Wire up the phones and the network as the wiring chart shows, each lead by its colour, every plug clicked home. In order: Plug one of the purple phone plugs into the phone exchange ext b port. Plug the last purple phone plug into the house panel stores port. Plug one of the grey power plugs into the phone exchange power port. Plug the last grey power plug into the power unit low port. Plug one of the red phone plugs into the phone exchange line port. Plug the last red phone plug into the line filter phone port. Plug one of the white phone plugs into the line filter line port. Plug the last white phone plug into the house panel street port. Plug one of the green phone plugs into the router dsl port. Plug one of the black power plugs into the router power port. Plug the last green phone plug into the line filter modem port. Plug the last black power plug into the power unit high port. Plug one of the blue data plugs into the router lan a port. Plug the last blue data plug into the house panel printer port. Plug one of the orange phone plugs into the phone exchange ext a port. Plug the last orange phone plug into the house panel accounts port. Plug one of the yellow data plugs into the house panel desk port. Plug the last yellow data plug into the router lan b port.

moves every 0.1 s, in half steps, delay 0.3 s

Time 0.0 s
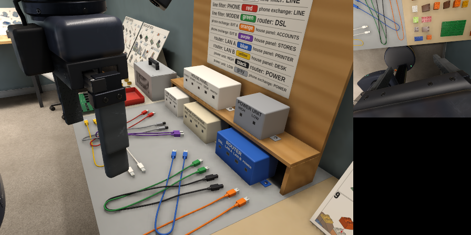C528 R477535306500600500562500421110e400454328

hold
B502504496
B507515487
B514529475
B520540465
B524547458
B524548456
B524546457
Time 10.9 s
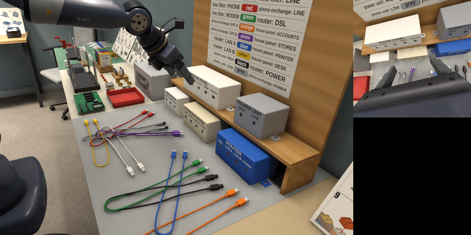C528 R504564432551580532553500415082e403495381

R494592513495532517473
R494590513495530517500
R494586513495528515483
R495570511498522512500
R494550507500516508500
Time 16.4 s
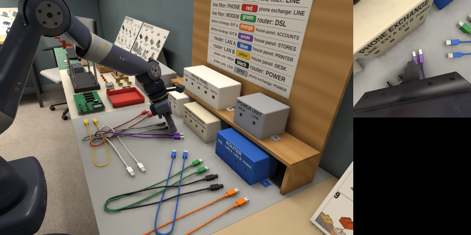C528 R498614441538592491508487401000e423511404

R502464492504502501517
R514458473510514501500
R523462457515520500525
R523472459513518500500
R517480470510514501500
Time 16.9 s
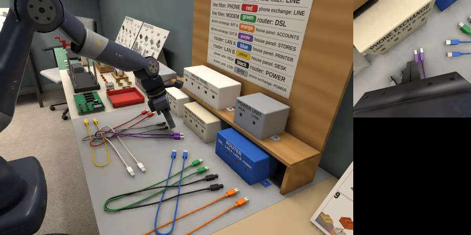C528 R498609441538592495509491401005e421509402

R509490484
R502498494500502500500
hold
hold
R485512500501500502495
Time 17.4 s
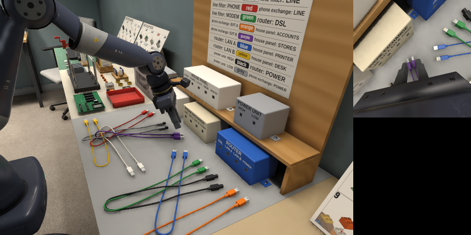C528 R502603433537593499496500400025e420506396

R473528500500500506488
R467542499500498508500
R465550498502498509500
R477544499
R490532499
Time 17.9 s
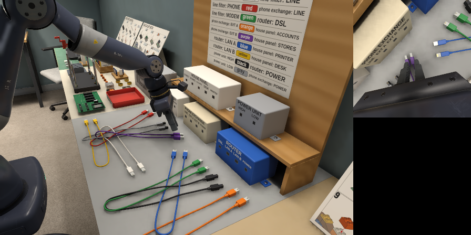C528 R498609433533594498496500400013e421506397

R496516499
hold
R500502500499500502487
hold
hold
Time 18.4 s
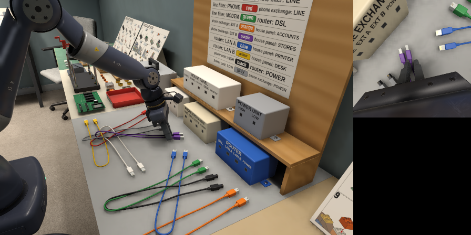C528 R495616433532595499497500400013e422508398

hold
hold
hold
hold
hold
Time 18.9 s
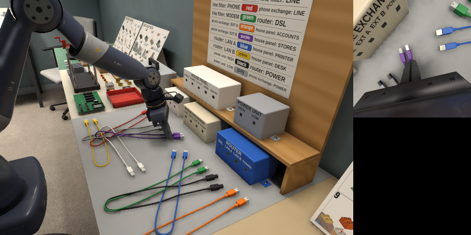C528 R495616433531595499497500400002e422508398

R500496485
R501494475
R502498471
R504502474500500500511
R501500484
R500500494
hold
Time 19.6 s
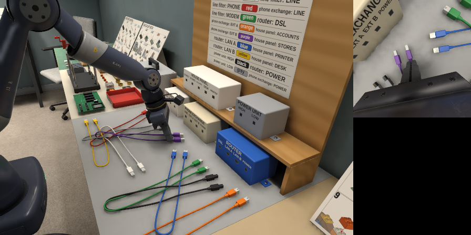C528 R495616428531595499497500400002e422507396

R499496498
R498484499
R502470499501500498507
R515458500501498496500
R525454499500500492505
